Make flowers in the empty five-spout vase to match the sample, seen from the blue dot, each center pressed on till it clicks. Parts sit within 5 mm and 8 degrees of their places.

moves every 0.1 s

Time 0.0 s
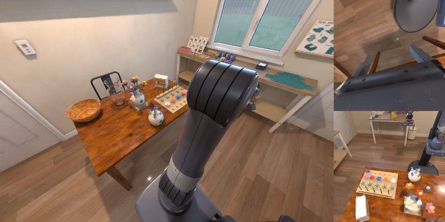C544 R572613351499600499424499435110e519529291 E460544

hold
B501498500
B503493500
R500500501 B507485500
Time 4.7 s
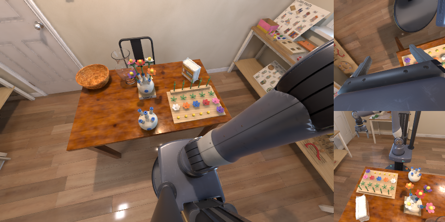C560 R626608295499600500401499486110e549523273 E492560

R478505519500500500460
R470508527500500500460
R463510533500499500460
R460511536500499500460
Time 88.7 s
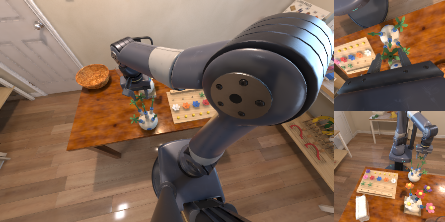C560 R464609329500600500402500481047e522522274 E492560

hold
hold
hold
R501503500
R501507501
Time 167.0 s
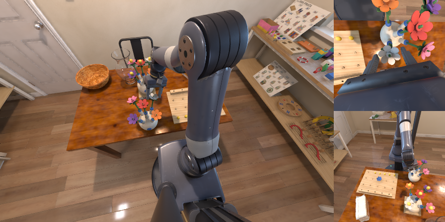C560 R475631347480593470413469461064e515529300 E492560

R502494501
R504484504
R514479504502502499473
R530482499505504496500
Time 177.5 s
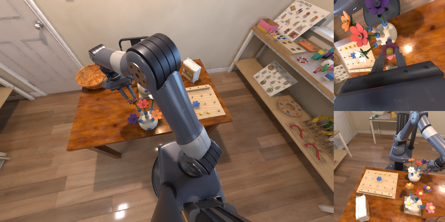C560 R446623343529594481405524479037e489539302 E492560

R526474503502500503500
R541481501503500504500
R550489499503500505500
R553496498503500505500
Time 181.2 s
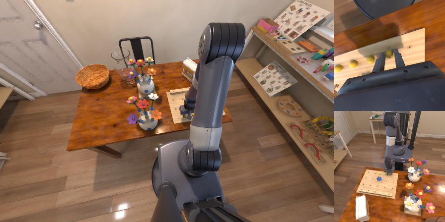C560 R530682342500600499402500482028e530541323 E492560

hold
hold
hold
R501499500
R501494500
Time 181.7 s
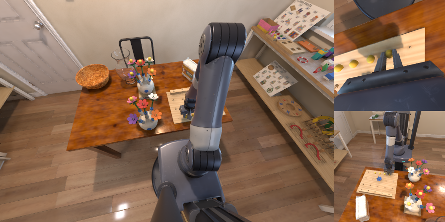C560 R530682342500600499402500482020e530541323 E492560

R499487499
R494475496501500499500
R487464494502500499500
R478458490503499498500
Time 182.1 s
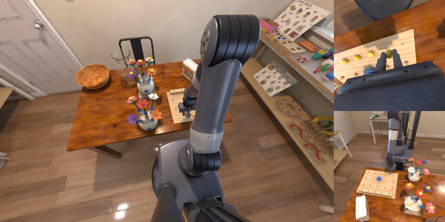C560 R526669341501600501402501482020e528533312 E492560

R472457487503500498500
R470456486503500498500
R470457487502500499500
R470457486502500499500
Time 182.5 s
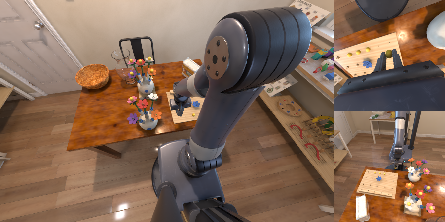C560 R513650335505600506402506482020e524524287 E492560

R470456487503500499500
R470456487503500498500
R469456487502500498500
R469457487502500498500
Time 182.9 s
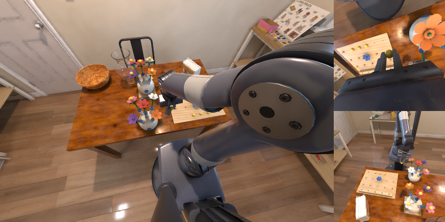C560 R502633330508599511402510482020e529521267 E492560

R468459486503500499500
R462469484503500498500
R456479482503500498500
R451487480504500497500
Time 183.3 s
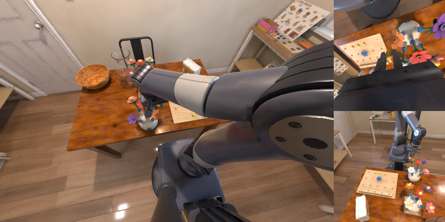C560 R483618322512598517403515483020e533521263 E492560

R450492479505500497500
R450495479505500497500
R451497480504500497500
R453499481504500497500
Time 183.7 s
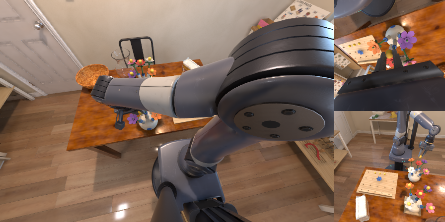C560 R464616314517596524404521484020e523521269 E492560

R458499482503500498500
R470499487502500499500
R482500493502500499500
R492500497
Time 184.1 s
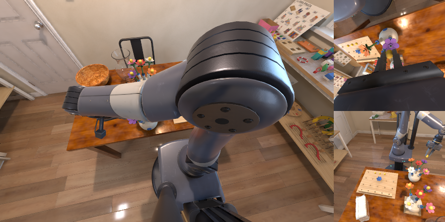C560 R450616308520594529404525486020e512523272 E492560

hold
hold
hold
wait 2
R501500501
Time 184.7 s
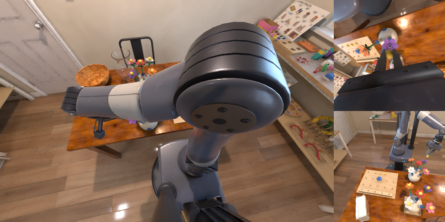C560 R450616308520594529404525486020e511523272 E492560

hold
hold
hold
R501503501
R502507502
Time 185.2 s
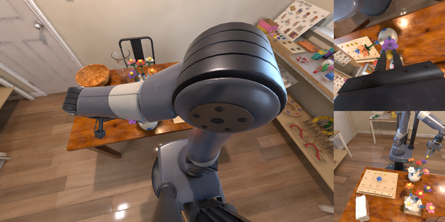C560 R450616308520594529404525486020e511523272 E492560

R503512504
R503516505
R503517505501499500500
R504514505
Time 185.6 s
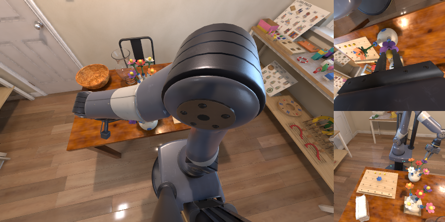C560 R451624310520593530404525485020e508524273 E492560

R504511504500500500500
R503509503
R503508503
R503508503
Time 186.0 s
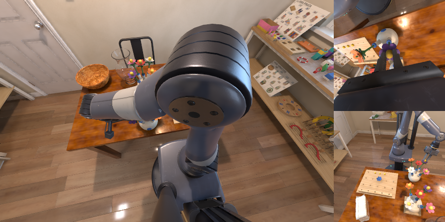C560 R452627312520593529404525485020e506524274 E492560

R503508503
R504511503
R504510503
hold
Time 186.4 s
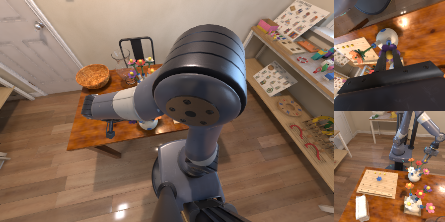C560 R452629312520593530404525485020e506525275 E492560

R502502501
R502498499
R500493498
R500490497
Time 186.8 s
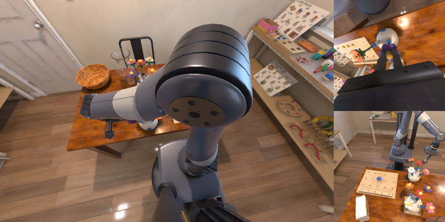C560 R452627312520593529404525485020e507524274 E492560

R500493498
hold
hold
hold
R502502501
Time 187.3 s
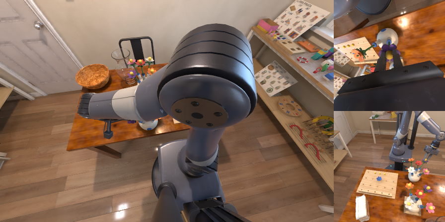C560 R451626311520593529404525485020e507524274 E492560

R503505502
R503507502
R503506502
R502504501
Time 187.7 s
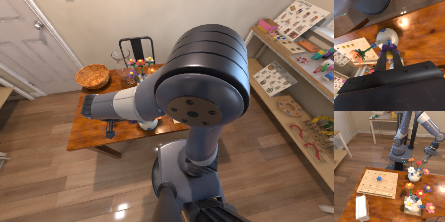C560 R452629312520593529404525485020e506524274 E492560

R502501500500500500511
hold
hold
hold
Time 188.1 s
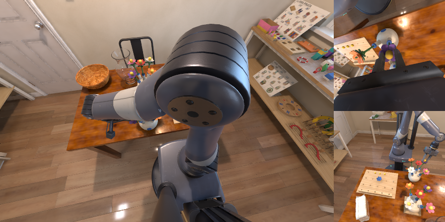C560 R452629312520593529404525485029e506524274 E492560

R501500500
R499492498
R499482496500500500508
R510474499499500501500
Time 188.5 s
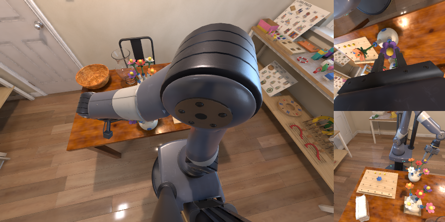C560 R452623311520594529404525485037e508524273 E492560

R524472505497500502500
R537480512496500502500
R546491516496500502500
R549498518496500503500
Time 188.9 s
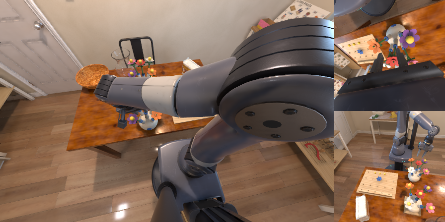C560 R469617316516596523403520484037e524521269 E492560

R550501518496500503500
R549505518496500502500
R548509519496500502500
R547516519496500502500
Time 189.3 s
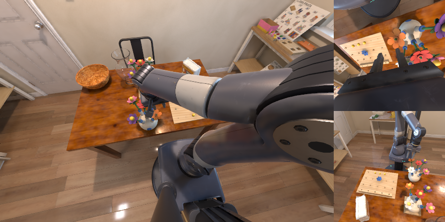C560 R489620324512598517403515482037e534521262 E492560

R545522517497500502500
R540529515497500502500
R538534515497500502500
R537537515497500501500
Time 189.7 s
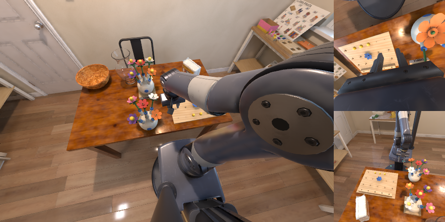C560 R504631330508599512402510482037e531521264 E492560

R536537514497500501500
R536537514497500501500
R536537514497500502500
R536538514497500502500
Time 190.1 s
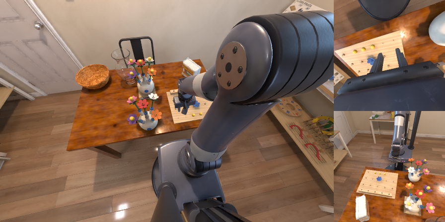C560 R522649337504600506402505482037e527522280 E492560

R536537513497500501500
R537537513498500501500
R536536513498500502500
R534535513497500501500
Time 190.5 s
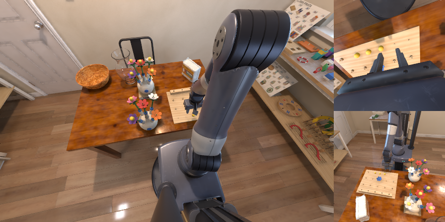C560 R537665342501600502402501482037e532528302 E492560

R529530511497500501500
R521522508
R513514505
R506506502500500500500
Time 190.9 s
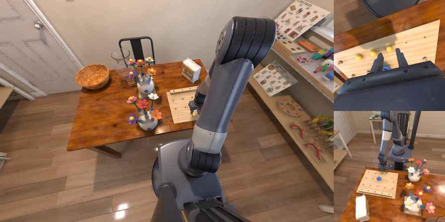C560 R545673345500600499402500481037e539535315 E492560

hold
hold
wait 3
R499500499
hold
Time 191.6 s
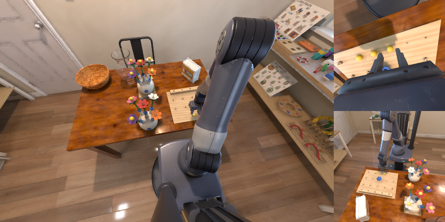C560 R545673345500600499402500482037e539536315 E492560

hold
hold
R499503500
R499508500
R500515500
